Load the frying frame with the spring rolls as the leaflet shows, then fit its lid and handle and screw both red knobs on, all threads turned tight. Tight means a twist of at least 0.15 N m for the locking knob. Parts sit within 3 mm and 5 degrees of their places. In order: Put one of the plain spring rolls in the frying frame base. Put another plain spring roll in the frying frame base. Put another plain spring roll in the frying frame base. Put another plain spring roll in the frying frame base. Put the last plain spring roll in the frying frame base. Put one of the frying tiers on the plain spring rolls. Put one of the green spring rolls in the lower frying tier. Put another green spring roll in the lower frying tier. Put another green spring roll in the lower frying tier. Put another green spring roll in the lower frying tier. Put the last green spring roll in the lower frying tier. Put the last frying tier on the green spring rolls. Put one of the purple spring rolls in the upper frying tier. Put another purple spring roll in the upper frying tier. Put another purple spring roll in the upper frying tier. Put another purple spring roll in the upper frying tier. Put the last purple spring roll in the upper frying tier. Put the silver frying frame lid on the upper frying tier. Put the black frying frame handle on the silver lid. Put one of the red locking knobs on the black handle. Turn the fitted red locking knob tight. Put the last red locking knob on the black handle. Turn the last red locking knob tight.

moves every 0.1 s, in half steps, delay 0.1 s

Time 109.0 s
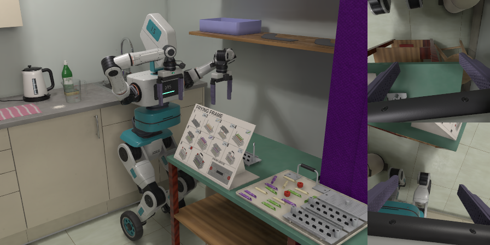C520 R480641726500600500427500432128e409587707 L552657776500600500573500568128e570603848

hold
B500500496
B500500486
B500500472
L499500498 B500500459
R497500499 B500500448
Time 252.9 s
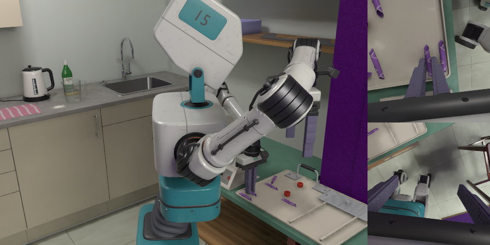C520 R578606493500600500505500400128e547552425 L564699592500600500417500445012e534606655

L500406500500484500500
L501398502500476500500
L504398507501468502500e484462503
L518410523501466502500
L535426543501466502500
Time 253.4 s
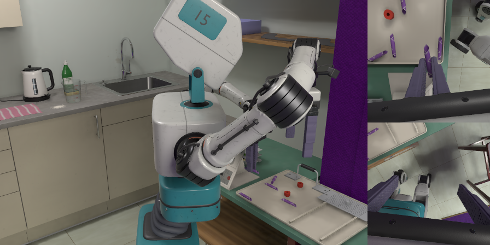C520 R578606493500600500505500400128e547552425 L565673593501600500430500429012e527598658

L548454564501466502500
L559480577500466500500
L562494585502466499500
L556500589502466499500
L551502593502466499500
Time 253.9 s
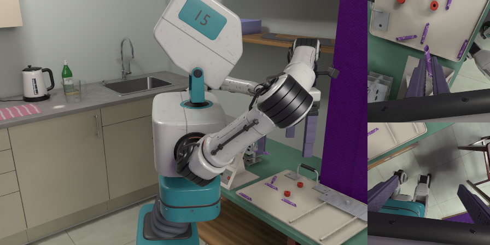C520 R578606493500600500505500400128e547552425 L579664613500600499456500410012e521597660

L544502595502466499500
L532502599502466499500
L523502602502466499500
L513502605502466499500e480502504
L503502604502466499500e478502505
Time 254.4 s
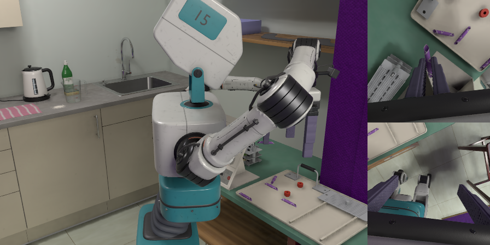C520 R578606493500600500505500400128e547552425 L588665640500600499488499401012e517599661

L489502602502466499500e468506506
L477502602502466499500
L467500599502466499500
L457502594502466499500
L450502590502466499500
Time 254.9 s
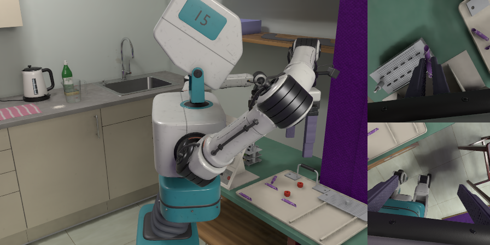C520 R578606493500600500505500400128e547552425 L583665668500600499521499402012e509601663

L442502586502466499500
L436502582502466499500
L434504576500468500500
L439516571501472502500
L448526559501478502500
